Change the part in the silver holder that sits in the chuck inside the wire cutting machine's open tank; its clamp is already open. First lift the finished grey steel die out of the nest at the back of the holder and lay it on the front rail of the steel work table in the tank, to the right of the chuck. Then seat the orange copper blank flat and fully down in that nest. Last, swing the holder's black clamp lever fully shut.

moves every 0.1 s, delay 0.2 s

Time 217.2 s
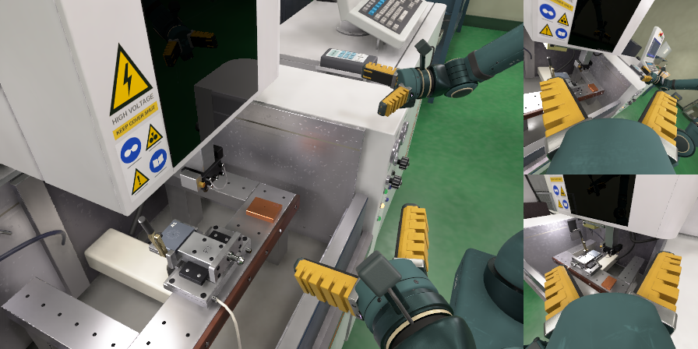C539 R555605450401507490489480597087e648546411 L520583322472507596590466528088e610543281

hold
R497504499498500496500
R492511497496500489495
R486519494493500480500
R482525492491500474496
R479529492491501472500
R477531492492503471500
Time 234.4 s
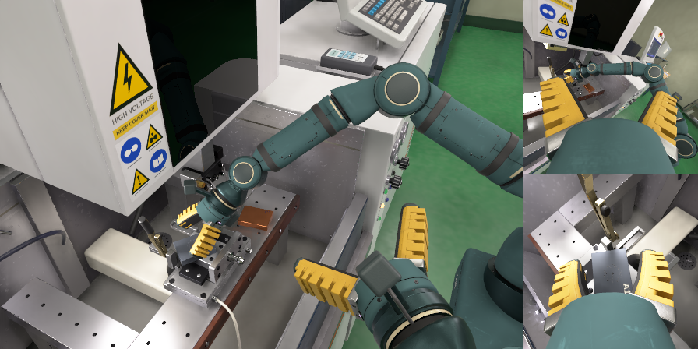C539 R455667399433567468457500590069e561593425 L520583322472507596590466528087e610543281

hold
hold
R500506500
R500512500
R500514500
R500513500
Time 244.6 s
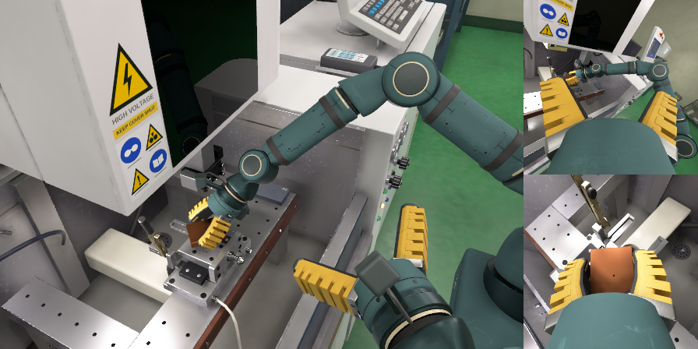C539 R459668404433568471461500592057e564590425 L520583322472507596590466528087e610543281

R501505501500500501500
R501500500
hold
hold
R500501500500500499514
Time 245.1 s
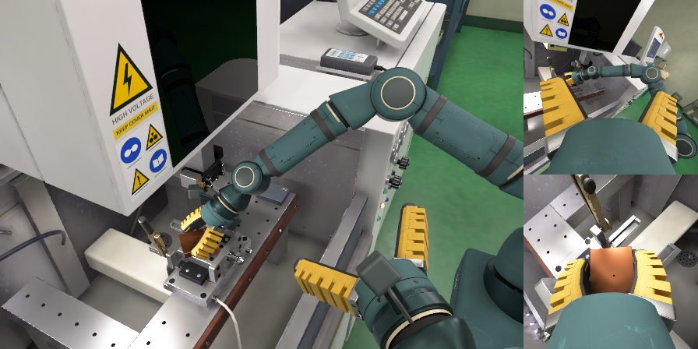C539 R456673403432567469459500591057e561596427 L520583322472507596590466528087e610543281

R500501500500500500506
R500501500500500500500
hold
R500500500
R500492500
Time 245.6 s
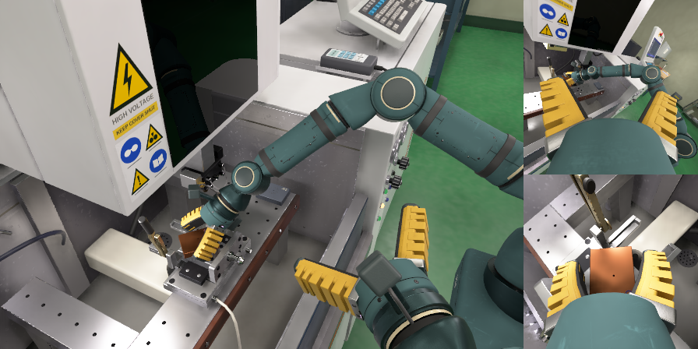C539 R456673403432567469458500591074e561596427 L520583322472507596590466528087e610543281

R501484500502501500500
R503481500509505502500
R505481501517509504460
R506486501521512504460
R506492503522513503460
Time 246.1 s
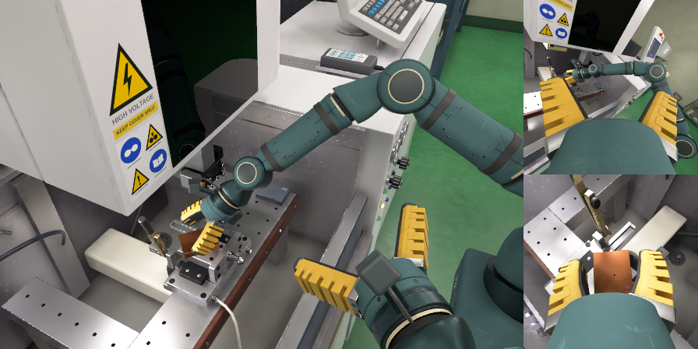C539 R457667403429568479463490593063e562590422 L520583322472507596590466528087e610543281

R505495504522512501471
R505497503521511497500
R505497503520511495500
R504497503519510493500
R503498503518510489500
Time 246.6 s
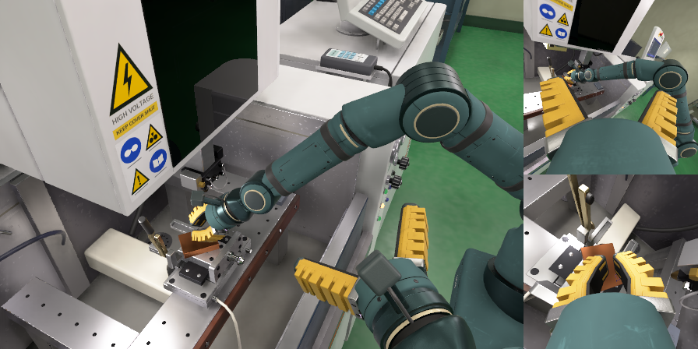C539 R460663404429567521482454587000e559576384 L520583322472507596590466528087e610543281

R503499502517511486500
R503500500516511483500
R503503501515511477500
R504507502513511476500
R503512502509508484500
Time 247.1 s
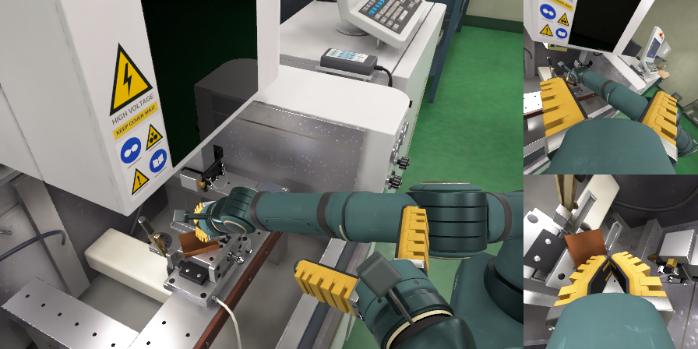C539 R462663406454571553482434572000e556597344 L520583322472507596590466528087e610543281

R502514501504504492500
R501511501
R500508501501499499500
R498506501500494500500
R496507502500489500500
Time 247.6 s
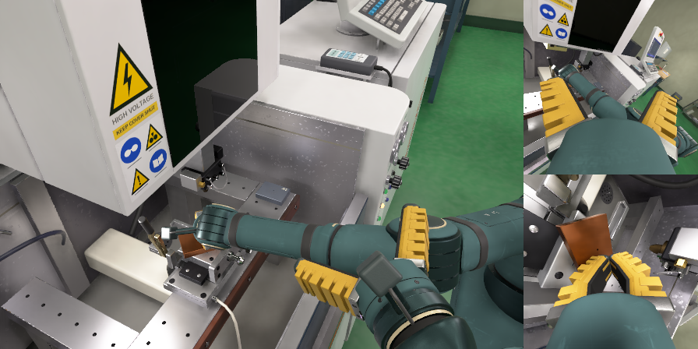C539 R463667406475572565474430567000e551613343 L520583322472507596590466528087e610543281

R494507504500484500500
R493506505500480500500
R494506505500479500500
R493507506501478500500
R493507505501479500500
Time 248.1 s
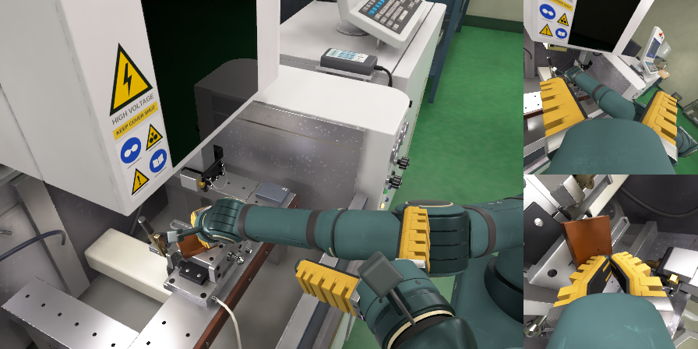C539 R461667407458571556457430557000e552606344 L521583322472507596590466528087e610543281

R493507504500479501500
R492507504500479501500
R492507504501480500500
R493507503501482500500
R494507502500484501500
